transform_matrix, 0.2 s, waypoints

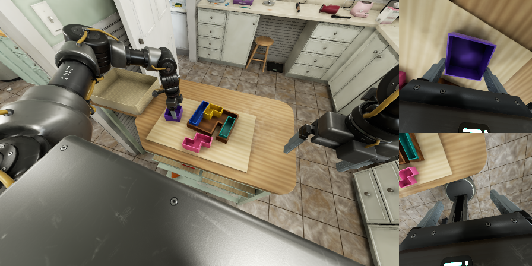R 342 -181 327, 0 0 -100, 0 -100 0, 110. L 548 351 53, 1 -1 -100, 96 27 0, 86. Base. Head 23 57. Camera 114 27 636, 50 21 -84, 39 -92 0
right matrix: 1.000 0.000 0.002 0.342 0.000 -1.000 0.002 -0.181 0.002 -0.002 -1.000 0.327; gripper: 0.110
left matrix: -0.274 0.962 0.005 0.548 0.962 0.274 -0.009 0.351 -0.010 0.002 -1.000 0.053; gripper: 0.086
base: 0.000 0.000 0.000
head: 0.397 0.999

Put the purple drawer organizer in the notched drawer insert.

left matrix: -0.266 0.964 0.002 0.548 0.964 0.266 -0.001 0.349 -0.002 0.001 -1.000 0.068; gripper: 0.083
head: 0.395 0.999
